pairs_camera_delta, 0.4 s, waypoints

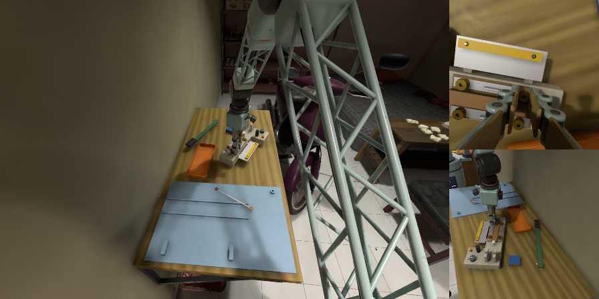R 68 -14 1001, 0 74 68, -46 60 -65, 19. Camera 760, 0 -74 -68

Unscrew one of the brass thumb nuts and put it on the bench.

position x=+0 y=+0 z=+0 rotation rx=+0.0 ry=-28.4 rz=-26.0 grip=-19
